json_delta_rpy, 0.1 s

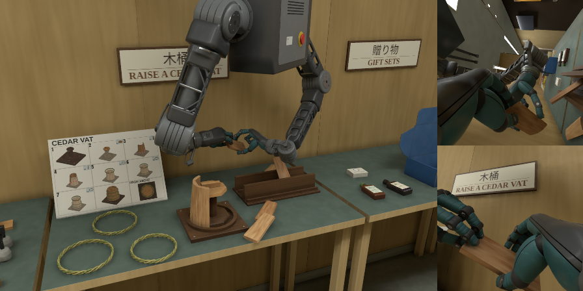R 187 -161 199, 87 16 -47, 49 -43 76, 47, tips 14 9 124, 23 71 125, 6 72 126, -10 43 56. L 198 -93 223, -8 -90 -44, 81 19 -55, 7, tips 15 -35 124, 23 -58 125, 5 -58 125, -10 -42 58. Base. Camera -464 1096 692, 48 -81 -33, -86 -51 -1

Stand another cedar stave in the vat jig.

{"right": {"grip": 0.51, "thumb": {"thumb_x": 0.0, "thumb_y": -3.7, "thumb_z": -0.1}, "index": {"index_x": -0.1, "index_y": 2.7, "index_z": 0.0}, "middle": {"middle_x": 0.0, "middle_y": 2.6, "middle_z": 0.0}}, "left": {"grip": 0.00}}
